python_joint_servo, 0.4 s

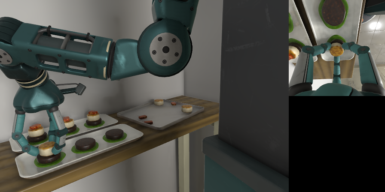R joints -71 7 96 -41 -100 -99, 259 300 40, 0 0 -100, -94 33 0, 35, tips 0 -27 152, 22 13 152, -23 13 153. Torso joints 845. Base. Camera -237 245 255, 91 -35 -24, -37 -93 -5
arm.servo_j([-1.236, 0.131, 1.671, -0.711, -1.744, -1.720])
arm.gripper.move(0.035)
arm.move_thumb(0.000, -0.027, 0.152)
arm.move_index(0.022, 0.013, 0.152)
arm.move_middle(-0.023, 0.013, 0.153)
torso.move(0.845)
base.move(0.000, 0.000, 0.000)

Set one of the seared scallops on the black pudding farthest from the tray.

arm.servo_j([-1.236, 0.131, 1.673, -0.711, -1.747, -1.722])
arm.gripper.move(0.041)
arm.move_thumb(0.000, -0.030, 0.153)
arm.move_index(0.024, 0.014, 0.153)
arm.move_middle(-0.025, 0.014, 0.152)
